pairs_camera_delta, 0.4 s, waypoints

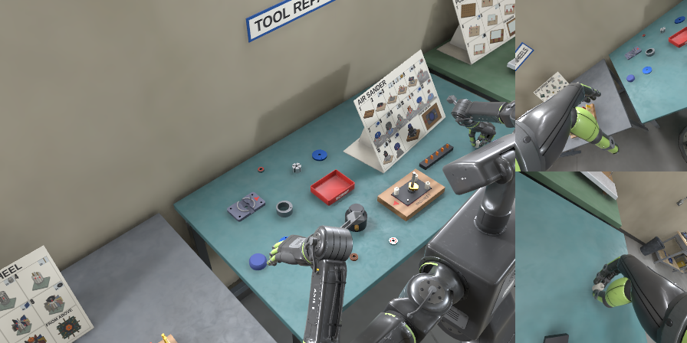R 829 -110 1997, 10 72 69, 96 -26 14, 8, tips 15 35 125, 24 57 125, 6 58 126, -10 42 57, -22 41 52. L 100 226 1224, 10 72 69, 70 44 -56, 96, tips 15 12 123, 21 -106 124, 4 -106 125, -13 -107 122, -28 -104 102. Base. Camera 2266, -10 -72 -69

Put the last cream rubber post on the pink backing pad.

R: position x=-36 y=-11 z=-40 rotation rx=+0.0 ry=+0.0 rz=+0.1 grip=-8 thumb thumb_x=+1 thumb_y=+11 thumb_z=-3 index index_x=-1 index_y=-4 index_z=-1 middle middle_x=+0 middle_y=-7 middle_z=-3 ring ring_x=+0 ring_y=+2 ring_z=-1 little little_x=+0 little_y=+2 little_z=-1 | L: position x=+0 y=+0 z=+0 rotation rx=+0.1 ry=+0.0 rz=+0.0 | base forward=+0 left=+0 turn_left=+0.0
